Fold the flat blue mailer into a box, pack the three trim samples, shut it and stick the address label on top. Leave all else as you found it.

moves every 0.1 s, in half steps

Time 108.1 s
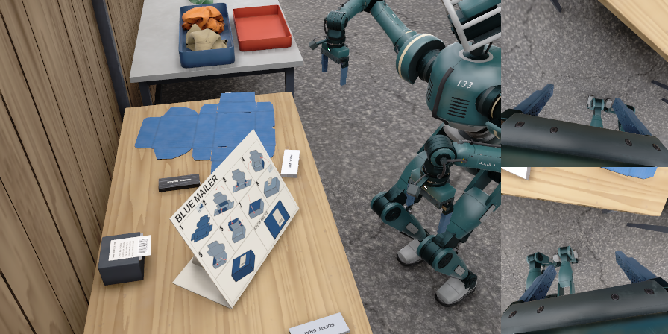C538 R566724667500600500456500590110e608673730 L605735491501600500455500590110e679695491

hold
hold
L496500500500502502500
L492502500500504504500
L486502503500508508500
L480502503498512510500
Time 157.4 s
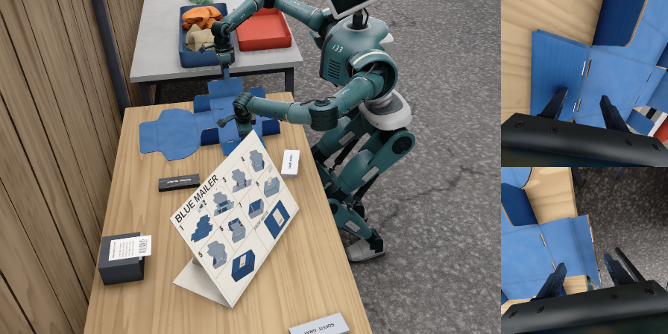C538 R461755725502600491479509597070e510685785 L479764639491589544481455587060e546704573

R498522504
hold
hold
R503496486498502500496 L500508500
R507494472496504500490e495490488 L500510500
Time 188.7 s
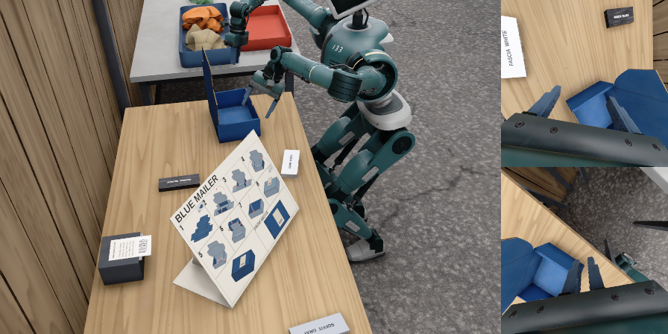C538 R472733727487599489557517581014e521679795 L493730626456589491414461532085e560677570

R535472558493554472500e533498530 L494492456530440507500
R537470560495556470500 L478498455530440507500
R535470558495552472500 L466504456530440507500
R520482535497530484500 L454510452532442506500
R507496512500510494500 L441514449532442506500
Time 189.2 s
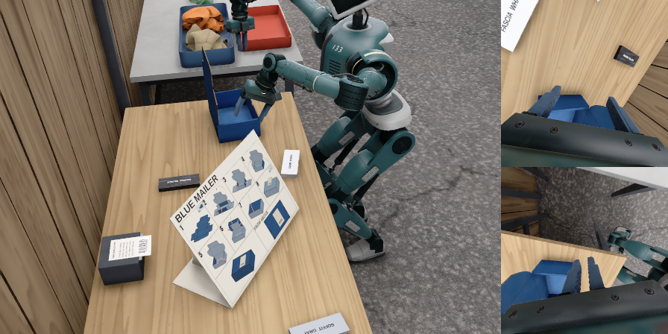C538 R480726740502599486586506551014e529680804 L486730615455589493414455475085e564682566

L429522443530442507500e486514501
L419524442530442509500e476512507
L413526442530442509500e469514512
L409530438530442507500
L407530438530442509500
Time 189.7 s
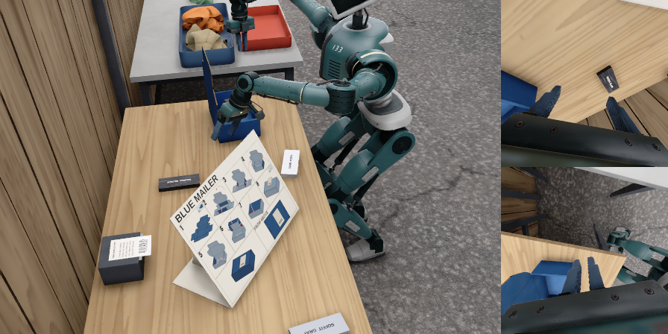C538 R480726740502599487586505551014e529680803 L462738597454588493451468419085e557687569

L407528440532442508500
L407528440532442508500
L407528440530444509500
L413526444526448509500
L421524448524452507500
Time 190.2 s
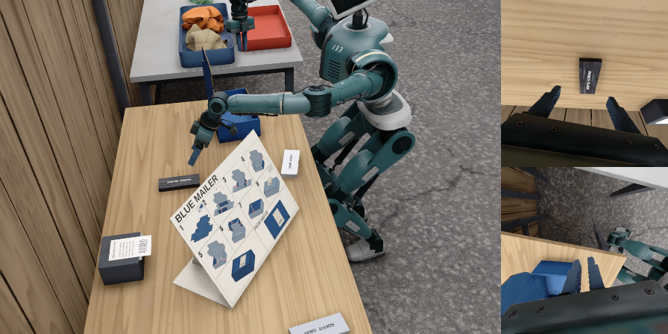C538 R480726740502599487586505551014e529680803 L438746581452587493502493400085e541695578

L442518463518464505500
L471508485508482504500
L492500498
hold
hold
hold
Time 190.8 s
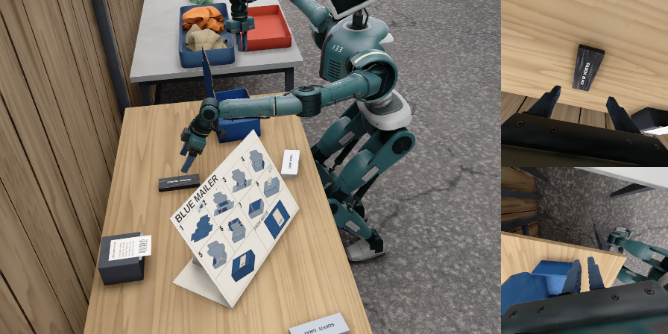C538 R480726740502599487586505551014e529680803 L432747577451587492515500401085e534698585

hold
R502498500 L502498500
hold
hold
hold
L502534500
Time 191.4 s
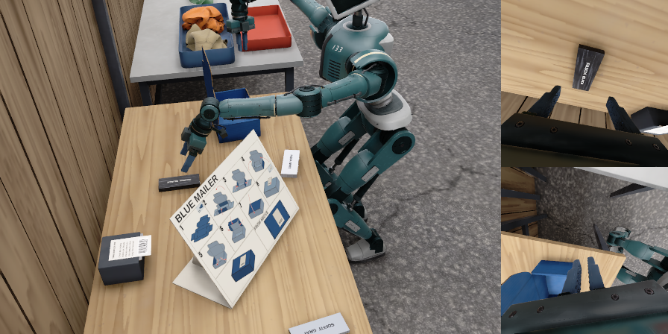C538 R480726740502599487586505551014e529680804 L432747577451587492514499401085e535698585

L504566500
R500500500 L504578500
L504568500
L502558500
L502548500
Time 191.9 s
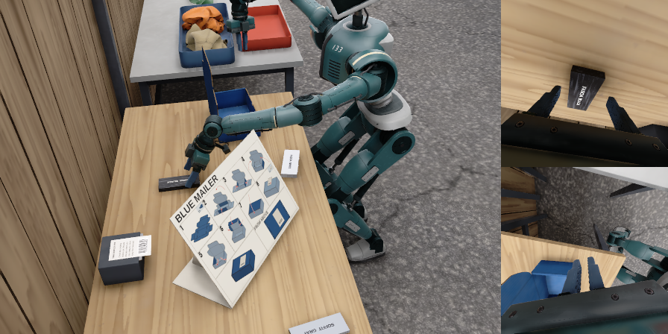C538 R480726740502599487586505551014e529680804 L433765577451587492514499401085e535706584

L500528500
L500508500
hold
L500500500500500500460
L500500500500500500460
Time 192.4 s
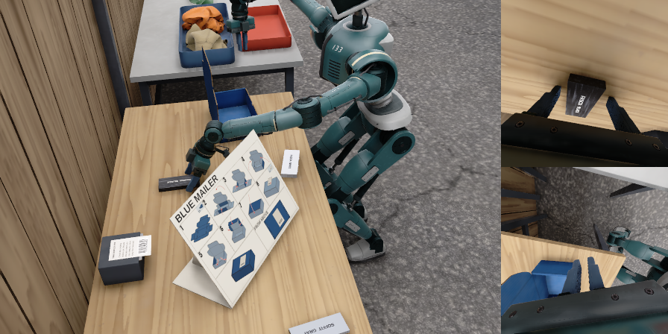C538 R480726740502599487586505551014e529680804 L433768577451587492514499401083e535708584

L500500500500500500460
L500500500500500500467
hold
hold
hold
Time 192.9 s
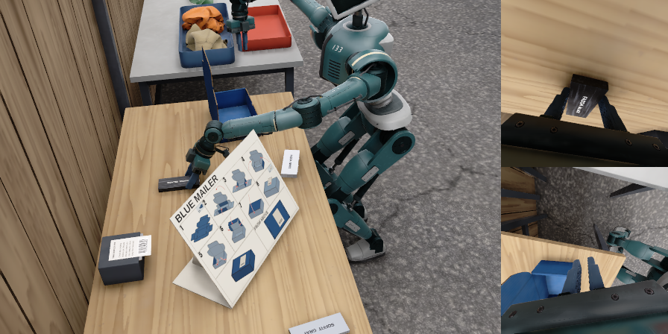C538 R480726740502599487586505551014e529680804 L433768577451587492514499401055e535708584

hold
L500456500
L502410502500502500500e506450494
L514386505500506500500
L531392513500510496500
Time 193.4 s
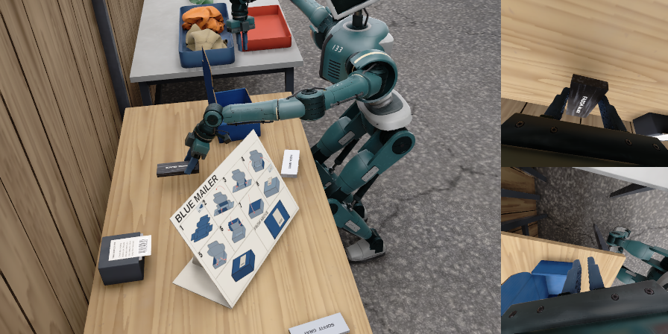C538 R480726740503599487586505551014e529680804 L436750578451587494511499401054e537699582

L547394516500516496500
L557396521500522494500
L563398523500524494500
L565400527500524494500
L570404531498524494500
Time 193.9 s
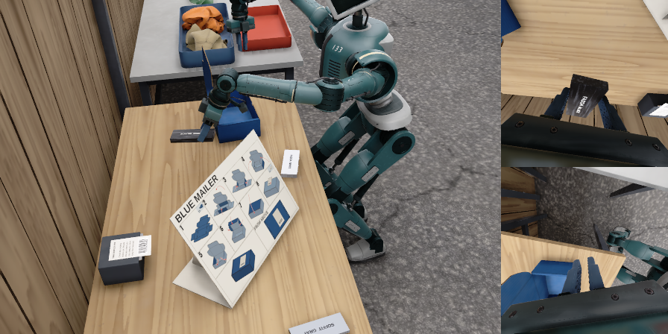C538 R480726740503599487586505551014e529680804 L452722585455589502491498400054e549687574

L572410537498528492500
L578420546500536494500
L583430558502544494500e545478482
L589448570502552496500e541484482
L590466580502558496500
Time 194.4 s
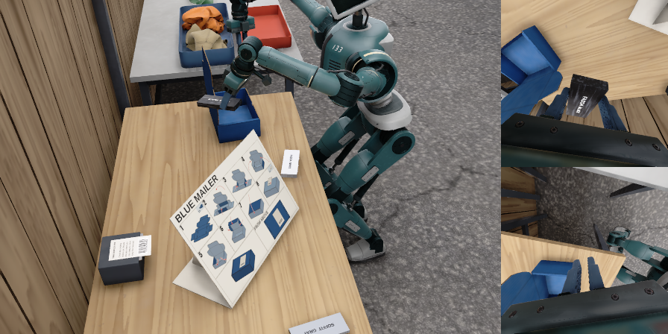C538 R480726740502599487586505551014e529680804 L472704598462591516458499409054e561680569

L582488590502560496500
L571508601504560496500
L549530608504556498500
L527546611506548500500
L507560610506540502500e463512516
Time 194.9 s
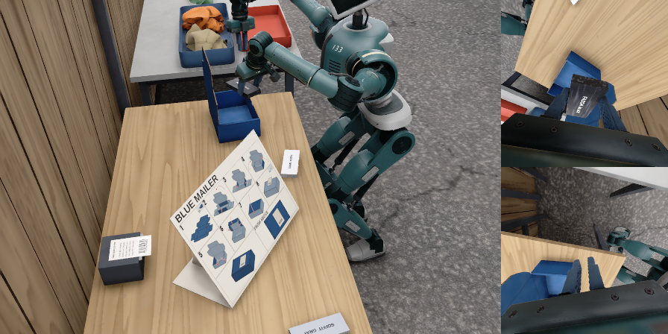C538 R480726740502599487586505551014e529680804 L488710628478591536416502445054e561683568

L491568605506532504500e455512522
L481572599506526504500
L475574595506522504500
L470574594506522504500
L468574592506522504500
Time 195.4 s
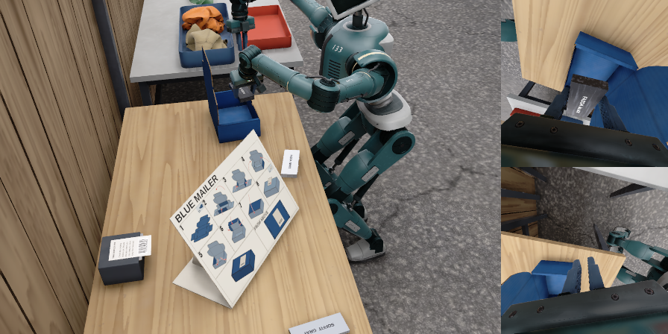C538 R480726740502599487586505551014e529680804 L483727652485588544407501465054e546688576

L466576592504522504500
L470572586504520504500
L481546553
L493516518
Le500492502
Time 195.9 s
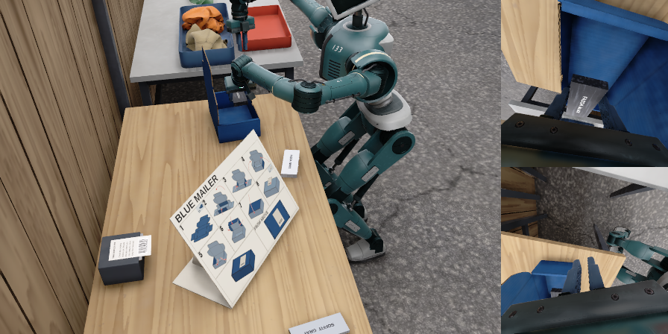C538 R480726740502599487586505551014e529680804 L477741668489587548403500477054e534695586

hold
hold
L480536495
L462574492
L468596494
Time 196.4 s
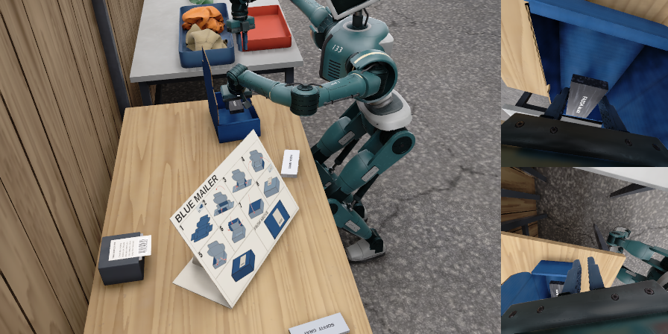C538 R480726740503599487586505551014e529680804 L472752667489587548403500477054e532698588

L486592497
L498576498
L500554500
L500530500
L500514500500502500500
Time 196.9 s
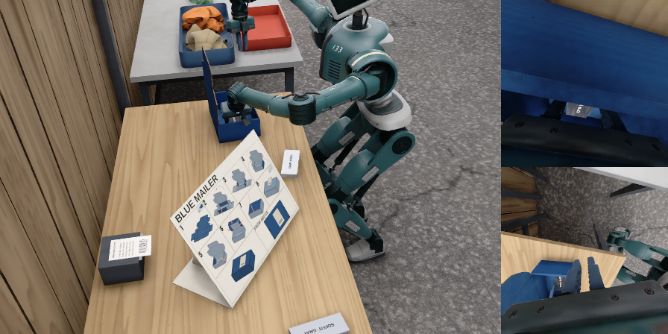C538 R480726740502599487586505551014e529680804 L471767667489587548403500477054e531707589

hold
L500504498500500500520
hold
hold
hold
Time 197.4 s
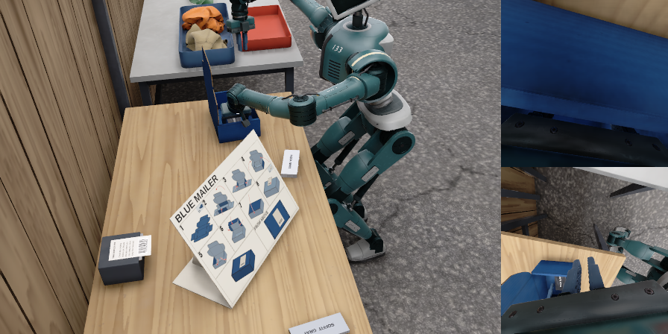C538 R480726740502599487586505551014e529680804 L471768667489587549403500477075e531708589

hold
hold
L506454502
L512410503
L516392501e510444492
L520400493498502500511e514446489
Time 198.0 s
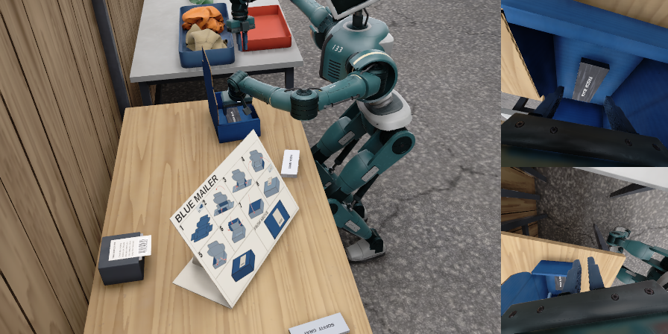C538 R480725740502599487586505551014e529680804 L473752667488587549403500477074e533700587

L538418464492508500500e531448473
L561442431484514501500e548460454
L574458412480518503500
L578466406478518503500
L578470406480518501500
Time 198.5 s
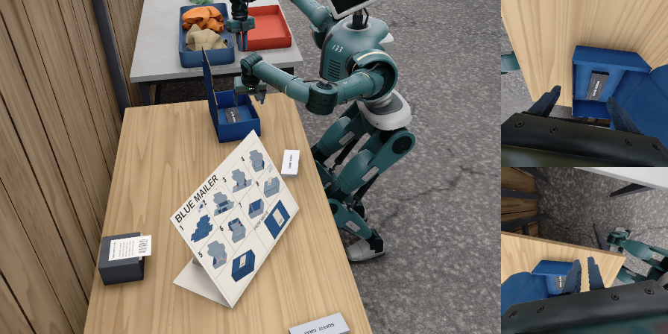C538 R480726740502599487586505551014e529680804 L489736649491592537401495490085e546690575

L578470406480518501500
L580470404478520499500
L579470402476522499500e576490462
L577470402476524497500e576494466
L572472410478522497500e569500473
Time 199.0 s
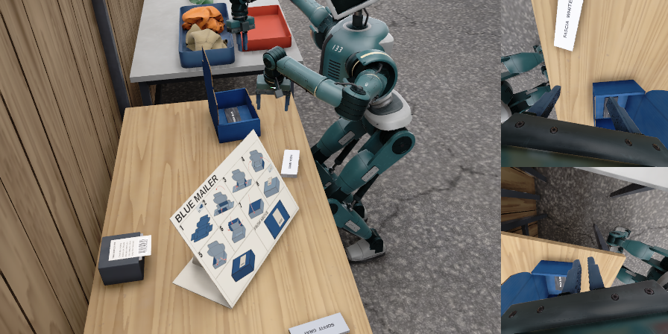C538 R480726740503599487586505551014e529680804 L511728623496598519401494510085e567689563

L545484446486512499500e543502484
L517496481494504498500e514500495
Le498502500
hold
hold
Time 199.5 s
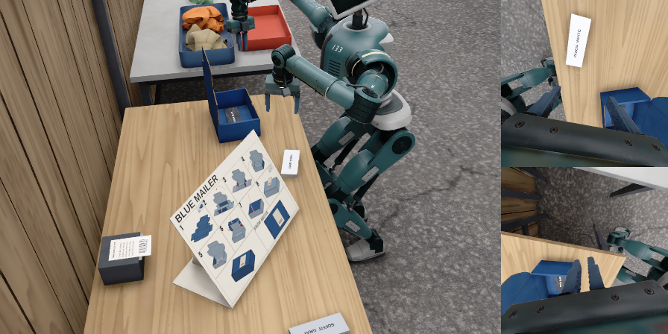C538 R480726740503599487586505551014e529680804 L516725616498599513401495516085e573689561

hold
B500502501
B500506502
L500500498 B500511504
B501515505
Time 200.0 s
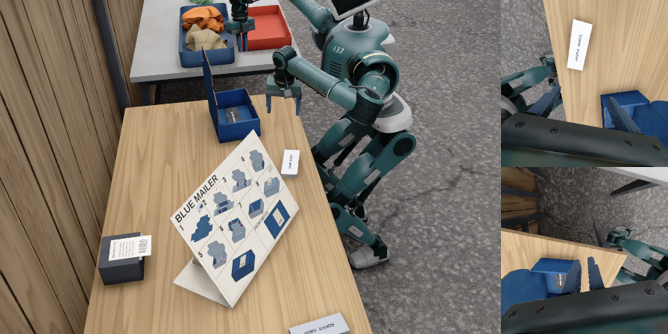C538 R480726736503599487586505551014e529680801 L518725613498599513401496515085e574689558

B501518506
B501522508
B501526509
B501529510
B501531511
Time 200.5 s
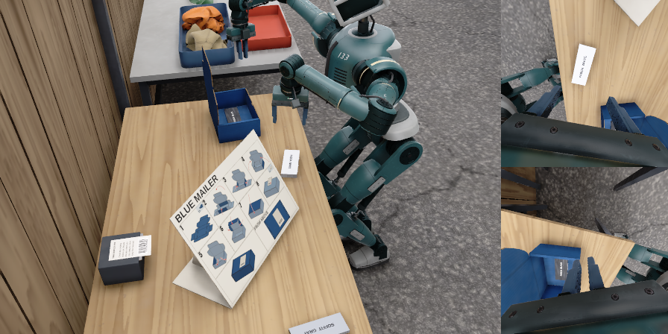C538 R481726719503599487584505554014e528680786 L522725596497599513401496512085e580689545

B502533512
B502535513
B502536513
B501537513
B501537513
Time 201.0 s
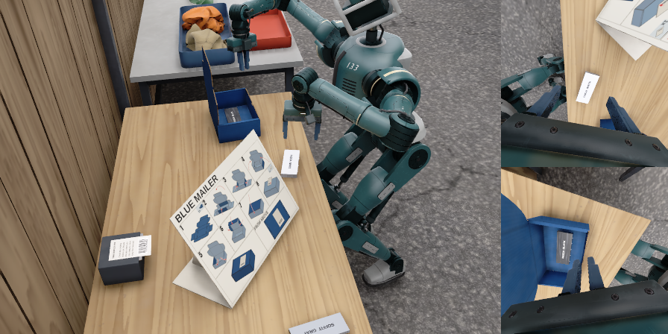C538 R483726696504599487581505558014e526680764 L529725576497599513400496507085e590689525

B501537514
B502537514
B502536513
B501535512
B501532511
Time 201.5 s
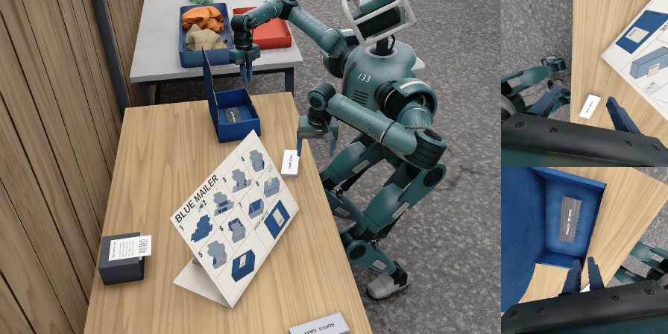C538 R486726668504599487578505562014e526680740 L539725551496599513400496502085e602689506

B501530510
B501527510
B501524509
B501520507
B501516506
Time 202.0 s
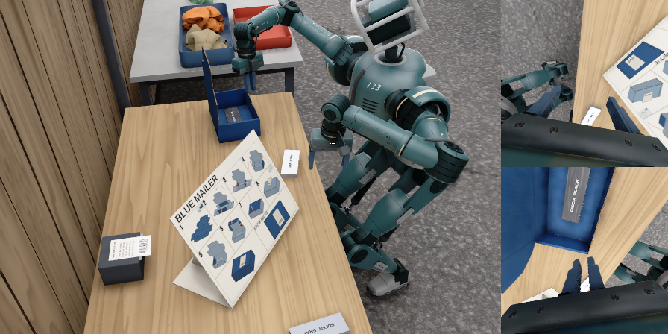C538 R489726651505599487576505565014e527680724 L546725536495599513400496498085e610689492

B501513505
B501509503
hold
hold
R504504496500504500540 L500500498500496500500
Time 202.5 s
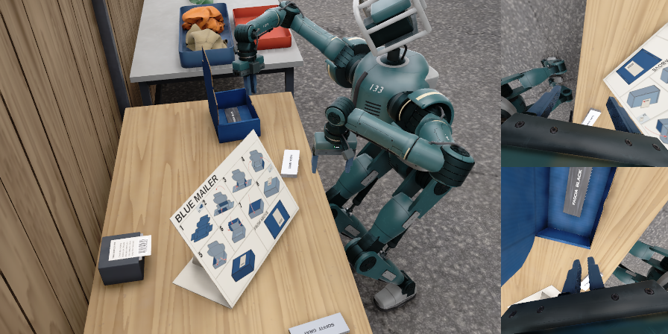C538 R490726648505599487576505565014e527680719 L547725533495599513400496498085e613689488

R524518459504518500540 L497504480502472498500
R546534422508534498540 L496508462504448498500
R556540407508544498540e471464437 L496512454506436496500
R558542407508546498540e470460425 L494510454506434496500
R556542407508546498540e472460415 L494510454506434498500
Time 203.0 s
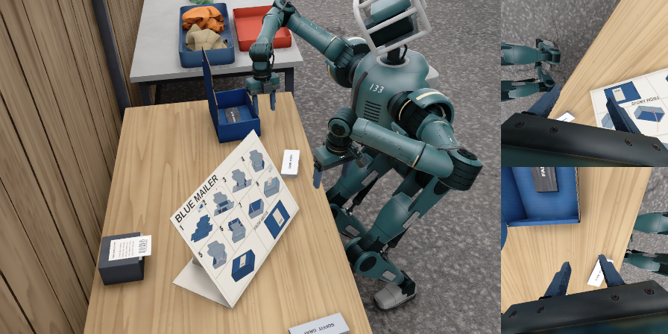C538 R501734629503600492592501540052e521673706 L546727524492599514411499454085e618692487

R556544405508546500533 L494510452506436498500
R558542405506546500500 L496510452506436496500
R556542405506546500500 L496510454504436496500
R554542405506546502500e494474376 L494510454504434496500
R552538409506542502500e502480380 L494510454506434496500
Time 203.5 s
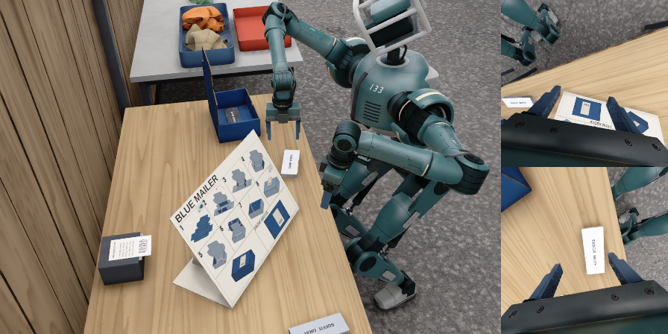C538 R519747601500600500600500494085e515665676 L545731509488599512461506408085e622695487

R533524444502526500500e504492426 L496510454506436498500
R511508481e501498478 L496508454504436498500
L494508454504436496500
L494510452506434496500
L496512452506434496500
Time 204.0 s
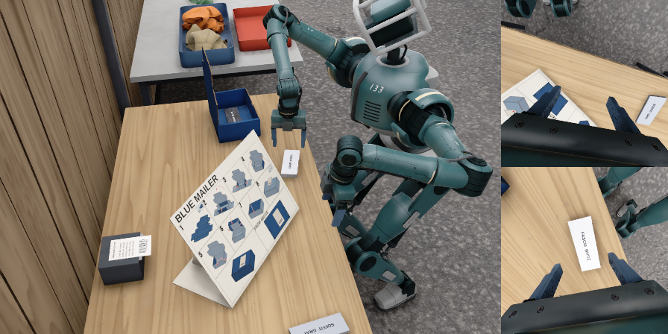C538 R521749596500600500599500487085e516664666 L543733497485598508522511403085e625696486

R500500500 L496510454504436498500e504494502
L496510454504436498500e504492502
L496508452506436496500e498498500
L496510452506436496500
L496510454506434496500
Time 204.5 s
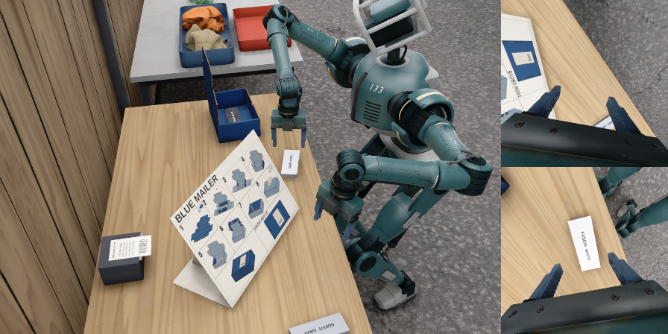C538 R521749596500600499599500487085e516664666 L542736484485599504574514434085e625695486

L496510454508434500500
L494510454510436502500
L494510454510436504500
L494510456510436504500
L496510454512436503500
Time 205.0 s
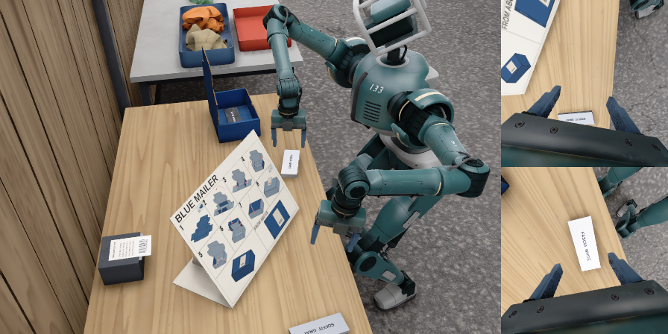C538 R521749596500600499599500487085e516664666 L541739471481598503598519491085e623697486

L494510454512436503500
L494508454510436504500
L494510454510436504500
L496510454512436503500e490494500
L496510454512436503500
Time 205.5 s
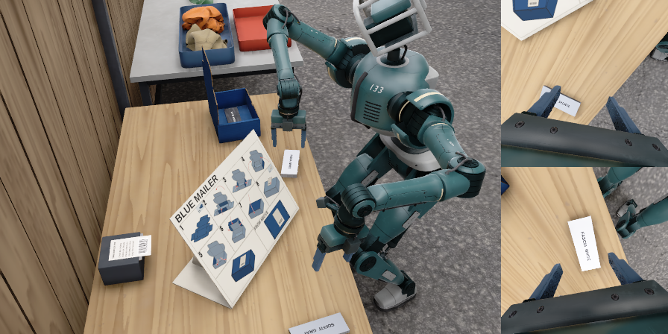C538 R521749596500600500599500487085e516664666 L539742458477597501584519551085e621697486

L494508454510436504500
L494510454512438503500
L496510452512438503500
L496510452512436503500
L496510454510436502500
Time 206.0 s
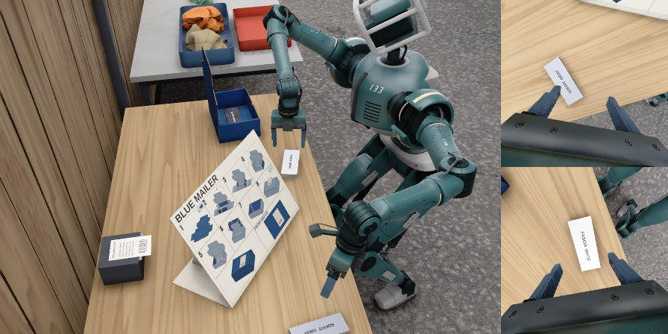C538 R521749596500600499599500487085e516664666 L538744447475597498545513589085e616697486

L496510454510436502500
L496510452512436503500
L496510452512436503500
L496510454510436504500
L496510458510440504500
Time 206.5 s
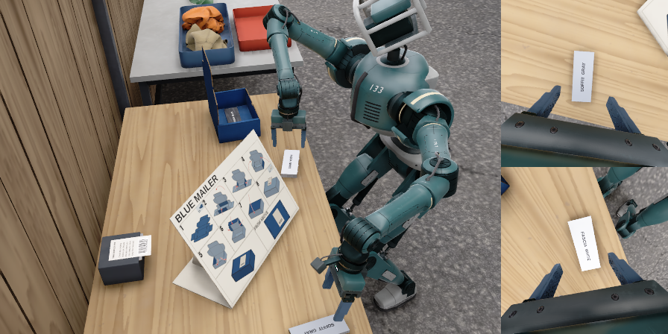C538 R521749596500600499599500487085e516664666 L537747433475597493479502598085e607697488

L497506472506462502500
hold
hold
hold
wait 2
R500500498
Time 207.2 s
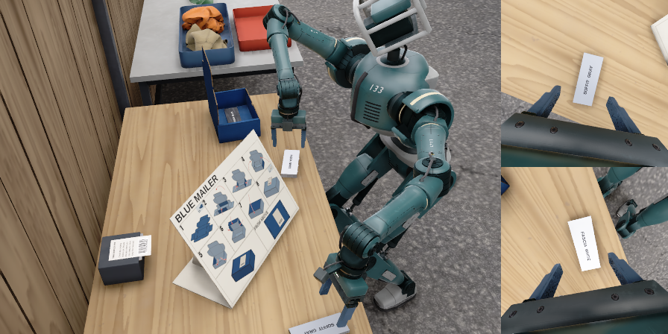C538 R521749596500600499599500487085e516664666 L536747430476597492469500595085e603698488

L502500498
hold
L500500500
hold
hold
R504532504 L500534508
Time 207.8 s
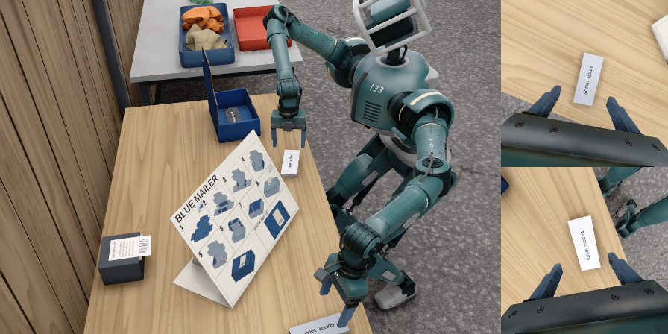C538 R521750596500600499599500487085e516664666 L537748430475597492469500595085e603698488

R506566506 L501566516500502500500
R504576504 L503576514e520520493
R504568504 L500568510500502500500e510516498
R502558504 L500558508
R500548502500500502500 L500548504
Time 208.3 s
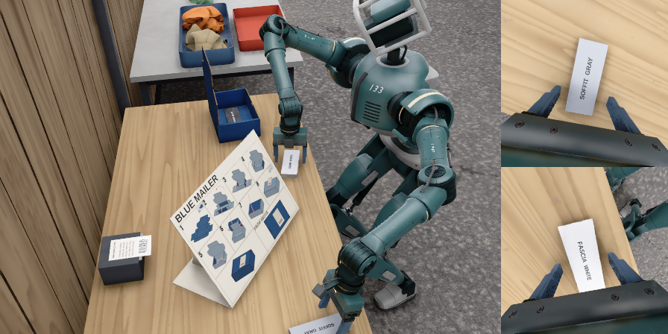C538 R523768597500600500599500487085e512671661 L537766434476597492470500595085e606703487

R500526500 L500528500
R500508500
hold
R500500500500500500460 L500498500500500500460
R500500500500500500460 L502500500500500500460
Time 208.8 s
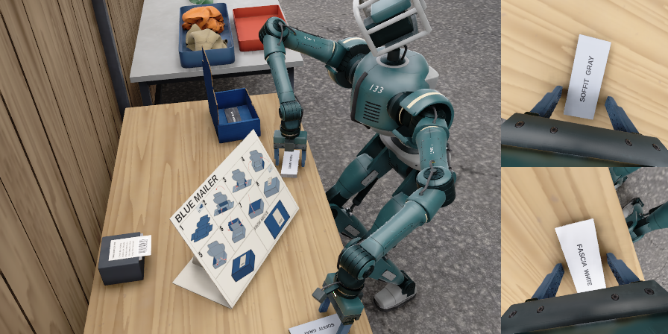C538 R523770597500600500599500487075e512673660 L537769434476597492470500595076e606705487

R500500500500500500460 L502500500500500500460
L500500500
hold
hold
hold
hold
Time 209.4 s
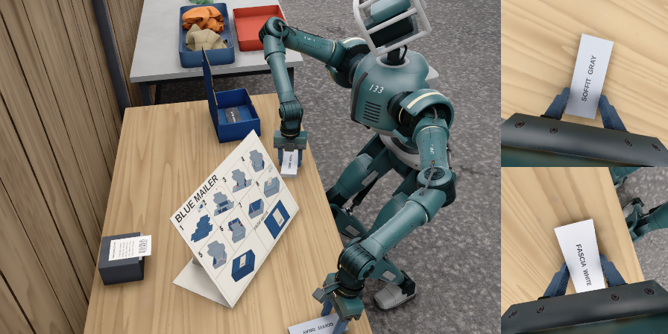C538 R523770597500600500599500487054e512673660 L537769434475597492470500595054e606705487

R500452500 L500454500
R500406502 L500410502500504500500
R495390522e523452557 L501408516498518498500
R488398543500500498500e524458575 L501438530494534494500
R479404561e524470591 L500466540490548492500
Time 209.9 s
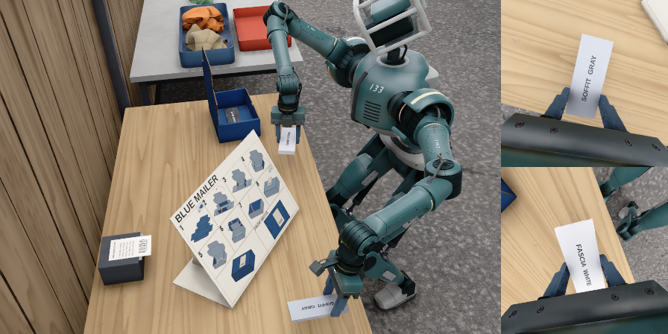C538 R520746603500600499599500487054e516663672 L537751438477597493488504599054e609698487

R474410575e527482601 L500482544490558490500
R472414581e531492601 L500490546489564488500
R472420577e532496589 L500490548487564489500
R482450549 L500490548488564491500
L500490548490564490500
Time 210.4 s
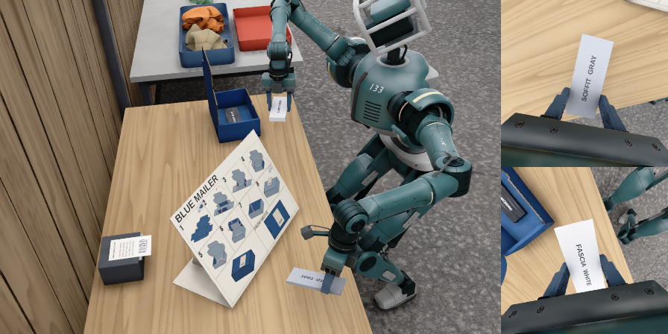C538 R514728620500600499599500486054e524661695 L537748450482598494541513590054e614696487

L500494548489564488500
L500492548487562489500
L500490550488562491500
L500490550490564490500
R500500500 L500490550489564488500e504490502
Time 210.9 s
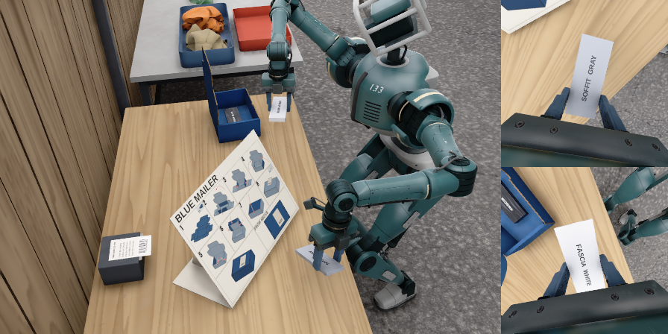C538 R514728620500600500599500486054e523661695 L537746464488599492589514543054e616696487

L500490550487564489500e502488502
L500490552487564489500e504490502
L500490552490564490500
L499490554490562490500
L499488554489562488500
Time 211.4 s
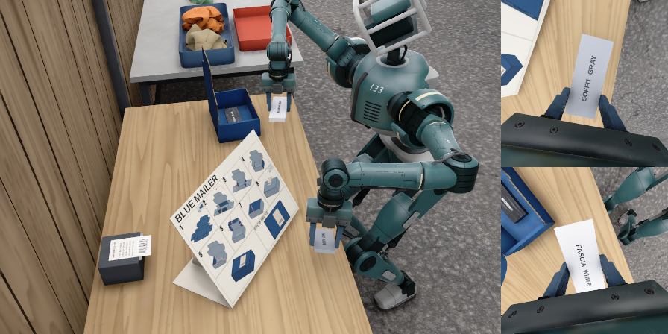C538 R514728620500600500599500486054e523661695 L537743479492599486598506483054e617694487

L499488556489564488500
L499490554491564488500
L500492548495564486500
L500492544499564484500
L500492544499562484500e484486505
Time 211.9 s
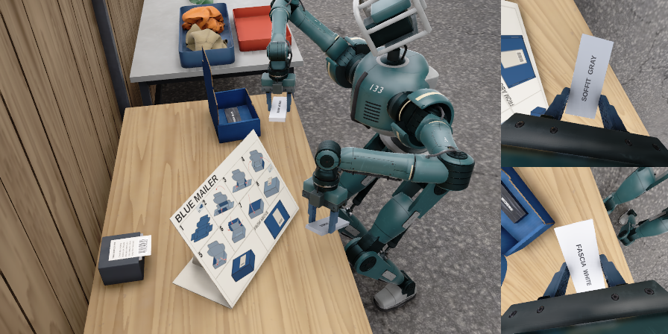C538 R514728620500600500599500486054e523661695 L537740491495599485574494433054e614692487

L500492544499562484500e484484505
L502490544501564484500e482488505
L502492544501564484500e482490505
L500492544499564484500e478488507
L500490544499564484500
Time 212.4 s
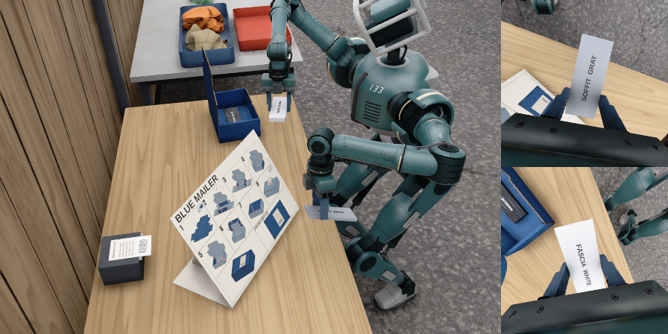C538 R514728620500600500599500486054e523661695 L537738504502599486515486402054e609688489

L500490544499564484500
L500492544499564484500
L500492546499562484500
L500490548499562484500
L500490548499564484500e471484513
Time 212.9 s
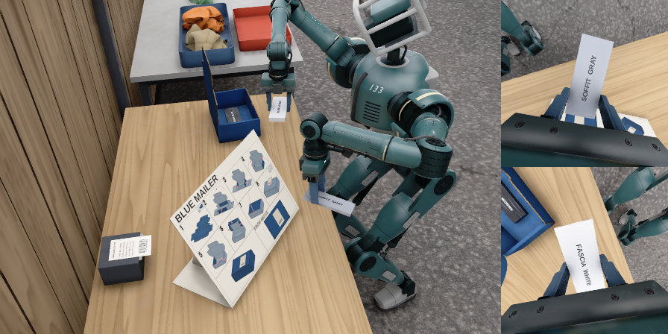C538 R514728620500600500599500486054e523661695 L537735517507598482455487412054e601685492

L500492548501564484500e471482515
L500490546499564484500
L500490546499564484500
L500490548499564484500
L500492544499558486500
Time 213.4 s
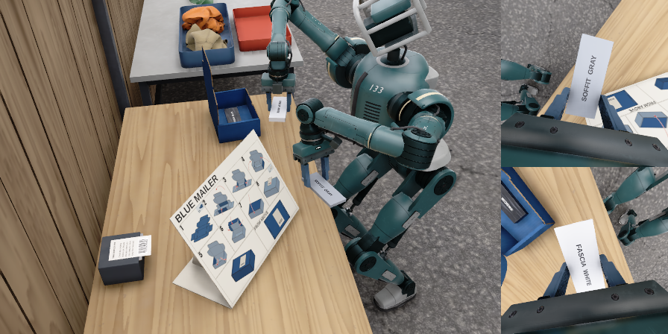C538 R514728620500600500599500486054e523661695 L537733530509597477411497454054e593682496

L499494526500536490500
hold
L500500500
hold
hold
B500499500
